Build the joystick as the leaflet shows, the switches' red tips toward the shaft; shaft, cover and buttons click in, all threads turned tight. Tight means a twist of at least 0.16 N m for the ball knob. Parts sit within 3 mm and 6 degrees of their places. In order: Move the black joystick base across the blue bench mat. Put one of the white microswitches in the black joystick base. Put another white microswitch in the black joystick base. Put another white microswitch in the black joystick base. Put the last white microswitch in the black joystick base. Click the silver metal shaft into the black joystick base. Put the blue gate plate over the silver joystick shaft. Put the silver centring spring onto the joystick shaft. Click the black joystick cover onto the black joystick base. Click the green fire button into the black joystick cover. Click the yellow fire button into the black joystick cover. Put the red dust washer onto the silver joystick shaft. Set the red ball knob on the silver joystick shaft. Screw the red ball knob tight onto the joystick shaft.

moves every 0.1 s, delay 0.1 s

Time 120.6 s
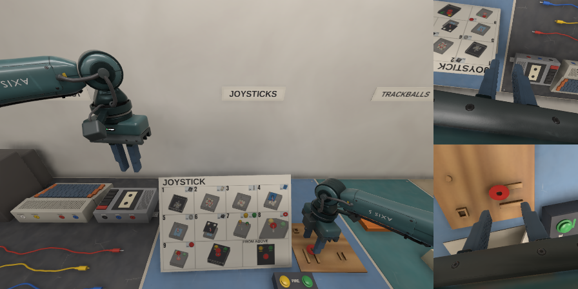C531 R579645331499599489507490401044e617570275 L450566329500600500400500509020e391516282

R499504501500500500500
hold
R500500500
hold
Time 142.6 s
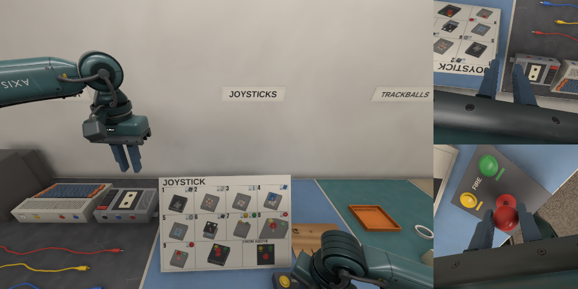C531 R557638292500600500560500420034e623579255 L450566329500600500400500509020e391516282

R500503500500557499500
R500503500500553499500
R500503500499534500500
hold
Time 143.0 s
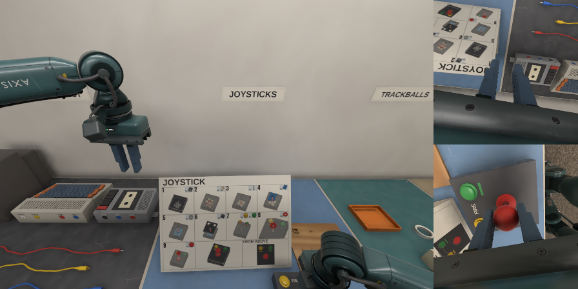C531 R558638292501600500487500401034e622582253 L450566329500600500400500508020e391516282

R499503501500502500500
hold
hold
R500502501500476501510
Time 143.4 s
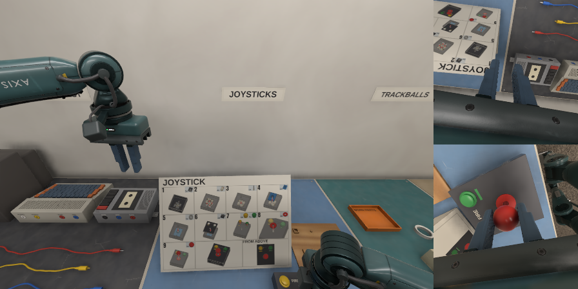C531 R558638292501600500482500402034e622582253 L450566329500600500400500508020e391516282

R500501501500453501508
R499500500500443500500
R499499499501443500500
R500499500501443501500
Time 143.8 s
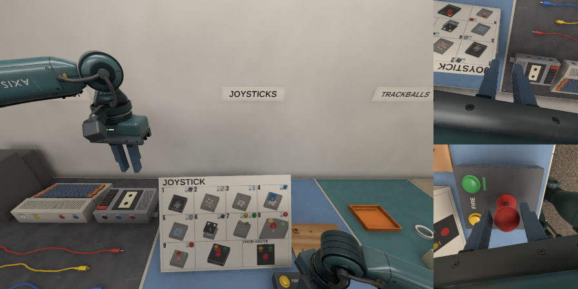C531 R557638292501600500544500410042e623579255 L450566329500600500400500509020e391516282

R500500500500443501500e504489506
R500500500500443500500
R500500500500443500500
R500500500500443501500
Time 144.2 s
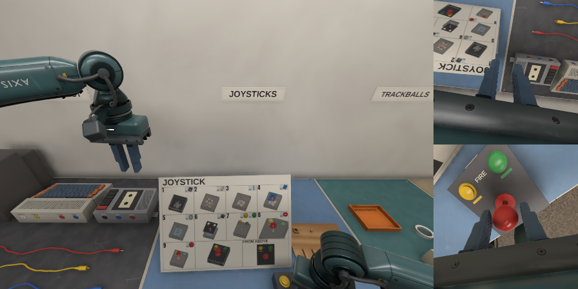C531 R557638292501600500596500473042e624575258 L450566329500600500400500508020e391516282

R500500500500443501500
R500500500501443500500
R500500500501443500500
R500500500500443501500
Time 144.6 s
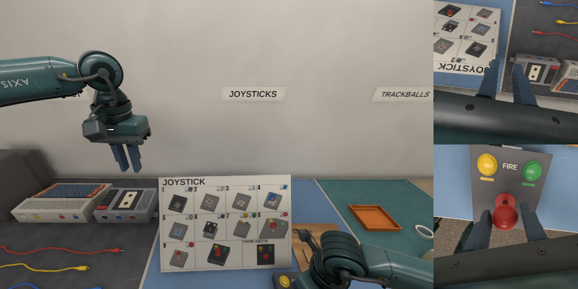C531 R557638292501600501584499554042e624573259 L450566329500600500400500508020e391516282

R500500500500443501500
R500500500500443501500
R500500500500443500500e501492506
R500500500501443500500
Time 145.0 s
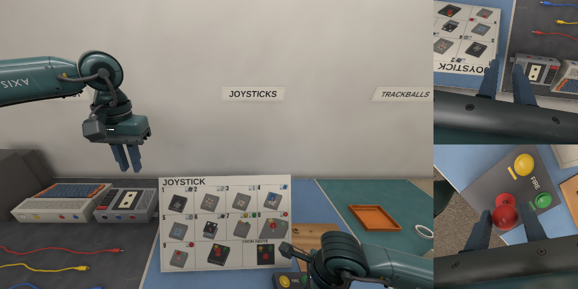C531 R557638292500600500527500596042e625571260 L450566329500600500400500509020e391516282

R500500500501443501500
R500500500500443501500
R501500499500443500500
R500500500500442500500
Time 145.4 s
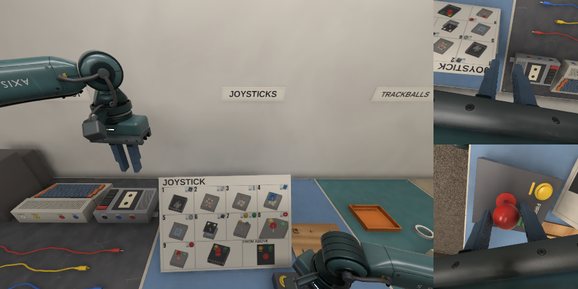C531 R557638292500600500438500578042e625568262 L450566329500600500400500509020e391516282

R500500500500443500500
R500500500500443501500
R500499500500443501500
R500500500500443500500e500493506
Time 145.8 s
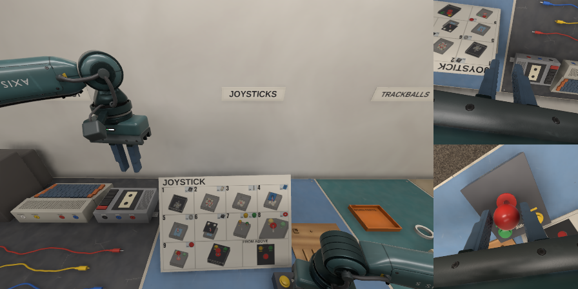C531 R557638292500600500400500506042e625566263 L450566329500600500400500509020e391516282

R500500500501443500500
R500500500501443501500
R500500500500446501500
R500500500500466500500
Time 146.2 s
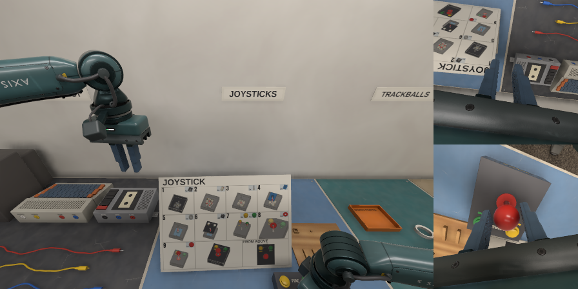C531 R557637292500600500429500430042e625563265 L450566329500600500400500508020e391516282

hold
hold
R500500500500500500500
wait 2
R500500500500524500489
